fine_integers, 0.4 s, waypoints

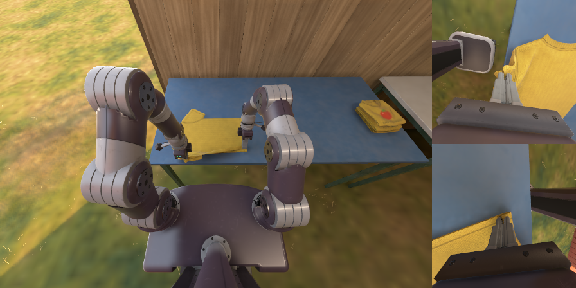R 418 -165 27, -41 0 -91, -91 0 41, 4. L 319 156 95, 1 -1 -100, 100 1 1, 4. Base. Head 0 60. Camera 9 0 759, 50 0 -87, 0 -100 0
41810,-16453,2727,19883,-19928,-4245,392,31864,15558,9511,22097,22210,11,437,0,0,0,2,10468

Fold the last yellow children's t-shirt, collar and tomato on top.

41777,-16460,2667,19874,-19917,-4252,341,29364,15558,6511,22272,22384,-382,565,7,1,0,-2,10468
